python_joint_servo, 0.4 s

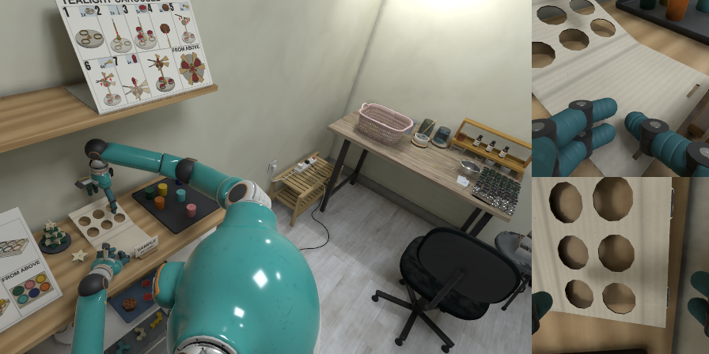R joints 61 52 -29 69 60 -99 45, 570 -382 893, 5 -4 -100, 88 -47 6, 110, tips 0 -64 146, 12 63 147, -12 63 147. L joints 50 10 -54 82 -126 36 -110, 441 -223 824, 22 -85 -48, -97 -25 -2, 6, tips 0 12 145, 12 -11 147, -12 -11 147. Torso joints 475. Base. Camera -23 463 1807, 2 -80 -60, -97 -16 17
right.servo_j([1.061, 0.905, -0.513, 1.196, 1.051, -1.733, 0.780])
right.gripper.move(0.110)
right.move_thumb(0.000, -0.064, 0.146)
right.move_index(0.012, 0.063, 0.147)
right.move_middle(-0.012, 0.063, 0.147)
left.servo_j([0.873, 0.174, -0.935, 1.426, -2.197, 0.622, -1.921])
left.gripper.move(0.006)
left.move_thumb(0.000, 0.012, 0.145)
left.move_index(0.012, -0.011, 0.147)
left.move_middle(-0.012, -0.011, 0.147)
torso.move(0.475)
base.move(0.000, 0.000, 0.000)

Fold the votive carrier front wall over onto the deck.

right.servo_j([1.111, 0.850, -0.536, 1.013, 1.054, -1.713, 0.685])
right.gripper.move(0.095)
right.move_thumb(0.000, -0.054, 0.146)
right.move_index(0.012, 0.052, 0.147)
right.move_middle(-0.012, 0.056, 0.147)
left.servo_j([0.876, 0.169, -0.941, 1.402, -2.185, 0.623, -1.931])
left.gripper.move(0.011)
left.move_thumb(0.000, 0.012, 0.146)
left.move_middle(-0.012, -0.021, 0.150)
